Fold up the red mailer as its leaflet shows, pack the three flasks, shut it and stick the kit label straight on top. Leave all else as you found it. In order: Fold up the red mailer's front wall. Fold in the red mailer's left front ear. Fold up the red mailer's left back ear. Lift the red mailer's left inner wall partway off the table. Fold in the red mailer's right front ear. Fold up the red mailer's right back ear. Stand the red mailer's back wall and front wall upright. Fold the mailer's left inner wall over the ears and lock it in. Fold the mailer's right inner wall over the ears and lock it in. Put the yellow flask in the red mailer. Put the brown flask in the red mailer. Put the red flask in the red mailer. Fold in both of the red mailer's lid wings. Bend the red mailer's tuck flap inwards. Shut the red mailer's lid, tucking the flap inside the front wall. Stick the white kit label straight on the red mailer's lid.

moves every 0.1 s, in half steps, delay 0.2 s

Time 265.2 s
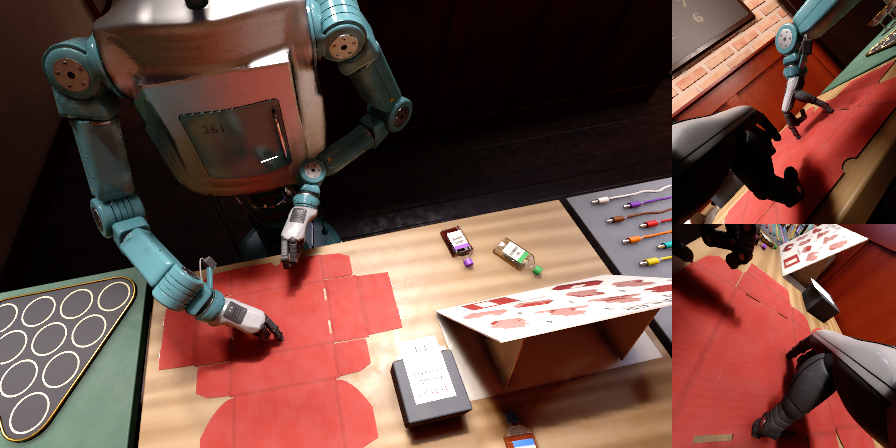C555 R445701315501600499596499471071t514487622i515603624m506544575e369658368 L464689351490577437512563576030t516484607i516422607m506456574e526657448

L506492468493500500500
Ri503487503 L507502461506502499500
L503504458519510496500
L501500460529518494500
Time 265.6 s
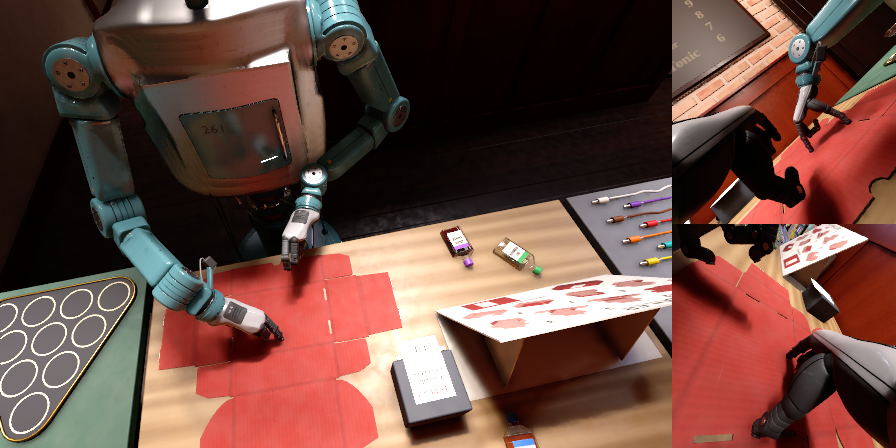C555 R445701315501600499596499471071t514487622i515603624m506544575e369658368 L465687345489575434512567574030t516484607i516422607m506456574e525658445

Rt500505501 L501502455531522493500
L502508450530524491500
L502516450529526490500
Ri504487503 L503522454527524491500
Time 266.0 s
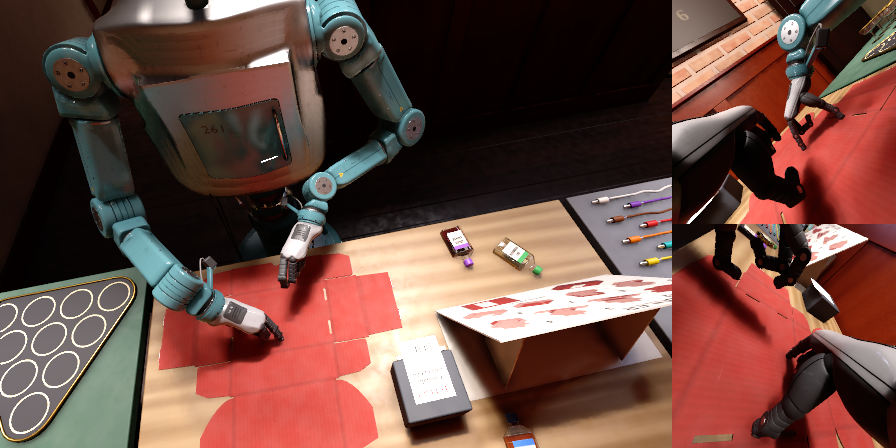C555 R445701315501600499596499471071t515487622i515603624m506544575e369658368 L466688336485587452527550582030t516484607i516422607m506456574e536656426

L501526462525522492500
L500524472523518491500
L501514486515510493500e513474452
L501504495506504499500e506486480
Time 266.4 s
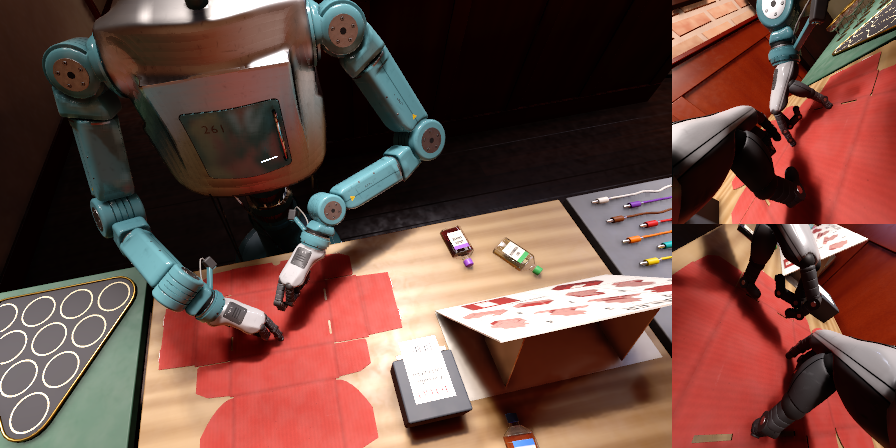C555 R445701315501600499596499471071t515487622i516603624m506544575e369658368 L466694328487595472545531584030t516484607i516422607m506456574e541649407

Ri503487503
L498500501501502502500
L495492515499514503500
L490484530495526503500
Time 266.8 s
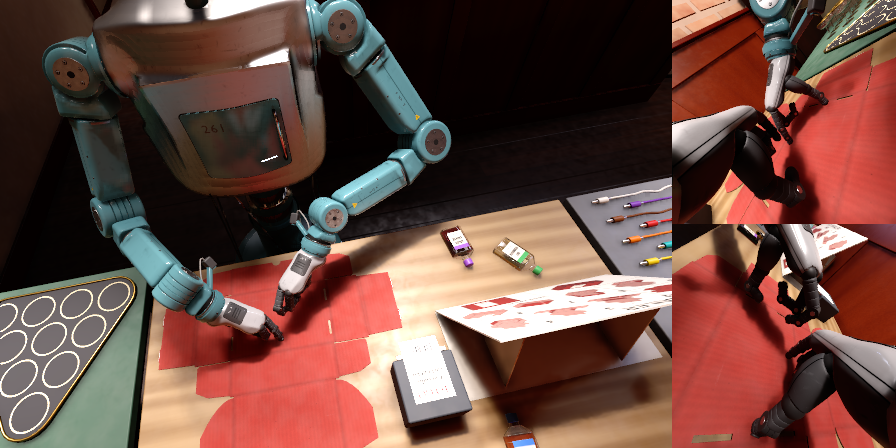C555 R445701315501600499596499471071t515487622i516603624m506544575e369658368 L466694329486596474547530583030t516484607i516422607m506456574e542647404

L488482538492532507500
L487484541491532508500
L490490541488530512500
L489494544488530514500
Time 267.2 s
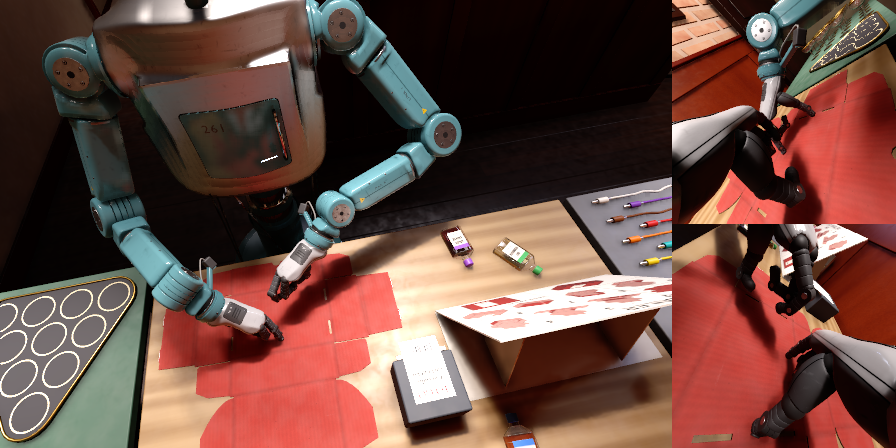C555 R445701315501600499596499471071t515487622i516603624m506544575e369658368 L463690336477593473561536571030t516484607i516422607m506456574e549641405

Rt500505501 L490500546489530513500
Ri502487503 L495504545489530513500
L516504546490530515500
L539502544490528515500
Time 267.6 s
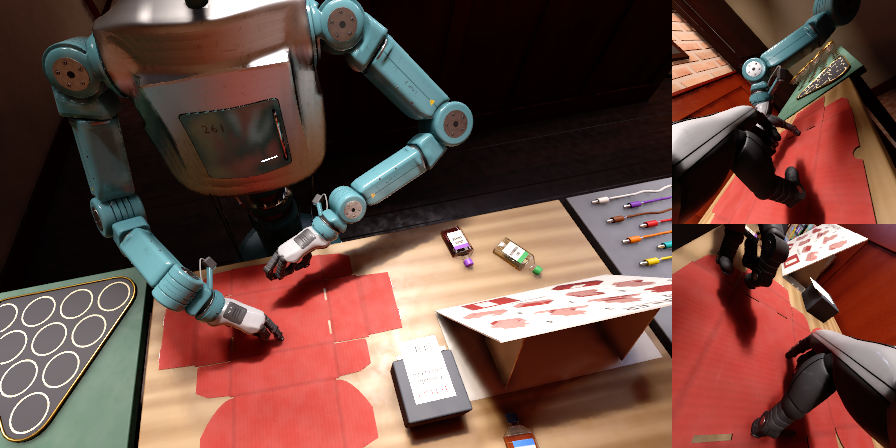C555 R445701315501600499596499471071t515487622i516603624m506544575e369658368 L461689346462588471571548552030t516484607i516422607m506456574e554636408

L562506537494526513500
L579510529498524508500
L591512522499520505500
L589514519499518503500
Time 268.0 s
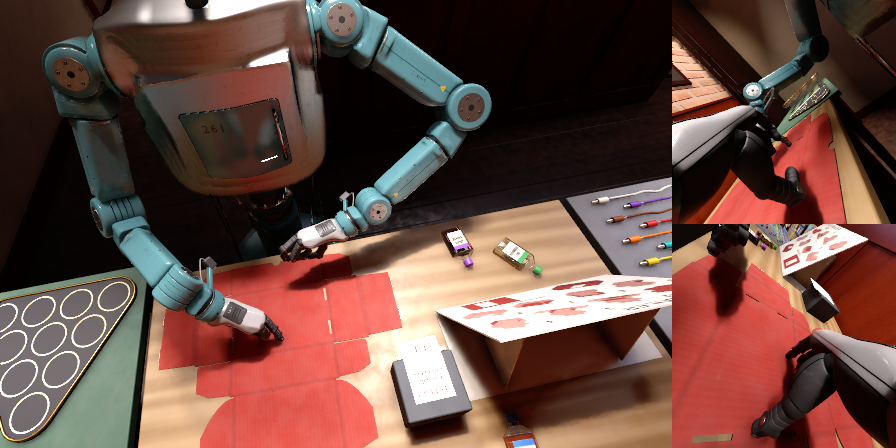C555 R445701315501600499596499471071t515487622i515602624m506544575e369658368 L474690355448582476575557534030t516484607i516422607m506456574e562624408

L557510512501512502500
L520504502
hold
hold
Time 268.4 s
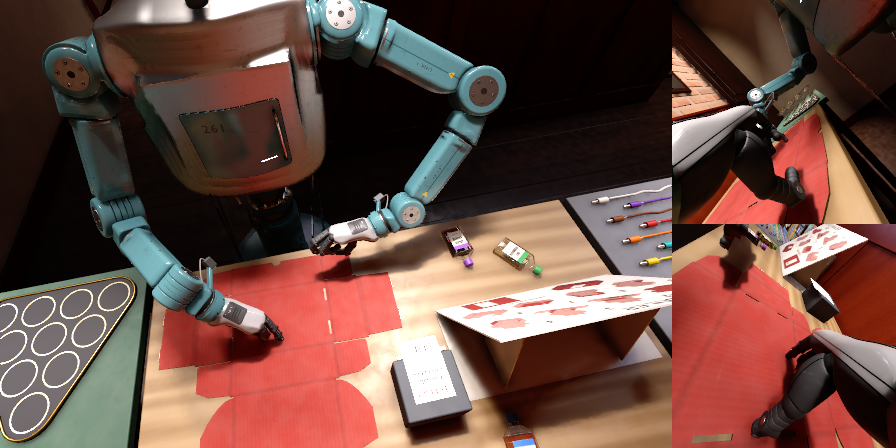C555 R445701315501600499596499471071t515487622i515602624m506544575e369658368 L484692358446581479576558529030t516484607i516422607m506456574e565618409

hold
hold
hold
hold
hold
hold
hold
hold
hold
hold
Rt501505501
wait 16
L486496485508480493500
L472492470515458486500
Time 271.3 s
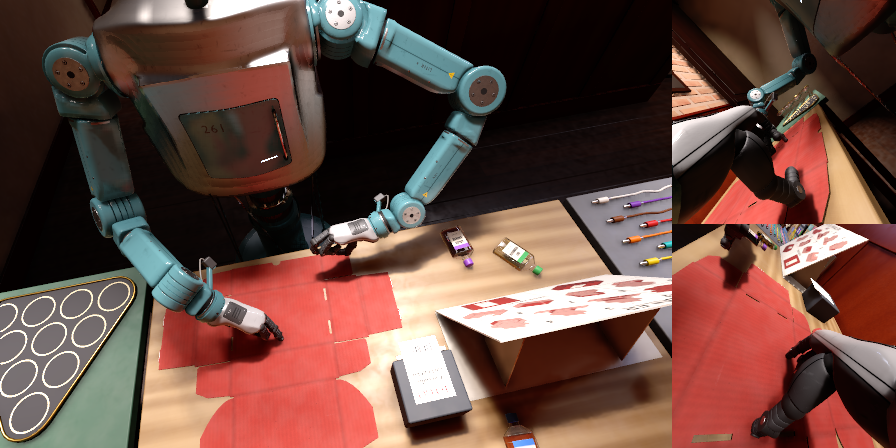C555 R445701315501600499596499471071t515487622i515602624m506544575e369658368 L484692357446582479576558529030t516484607i516422607m506456574e565618409

Ri503488503 L467492461518448484500
L467494461518448484500
L466498471518450484500e457588556
L466502483518448484500e443594549
